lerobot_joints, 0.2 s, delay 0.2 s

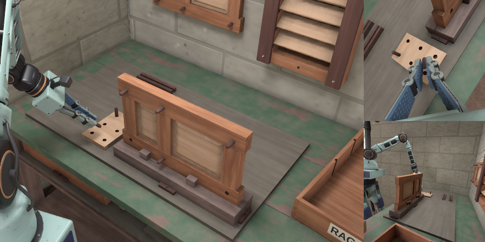R joints -20 50 15 107 -79 51 -18, 543 126 103, 42 -46 -78, -86 -47 -19, 9. Torso joints 441. Base. Camera -294 -431 878, 74 24 -62, 32 -95 2
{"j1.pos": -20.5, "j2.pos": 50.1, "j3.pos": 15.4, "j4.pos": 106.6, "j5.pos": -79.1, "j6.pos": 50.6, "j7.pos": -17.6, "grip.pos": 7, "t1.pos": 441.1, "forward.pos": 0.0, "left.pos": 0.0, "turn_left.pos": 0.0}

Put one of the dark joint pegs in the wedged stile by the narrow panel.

{"j1.pos": -33.2, "j2.pos": 54.0, "j3.pos": 8.8, "j4.pos": 115.7, "j5.pos": -93.7, "j6.pos": 60.7, "j7.pos": 2.2, "grip.pos": 0, "t1.pos": 441.1, "forward.pos": 0.0, "left.pos": 0.0, "turn_left.pos": 0.0}
